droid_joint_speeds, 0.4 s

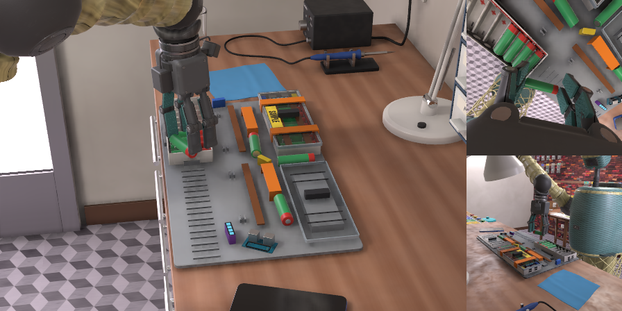R joints 133 15 63 109 -56 -67 48, 603 109 82, 6 0 -100, 50 -86 3, 64. Torso joints 493. Camera 618 -1033 713, 4 86 -51, 100 -6 -2

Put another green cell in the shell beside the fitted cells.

[-0.24, -0.25, 0.30, -0.22, -0.16, -0.16, -1.24, 0.50, 0.002]
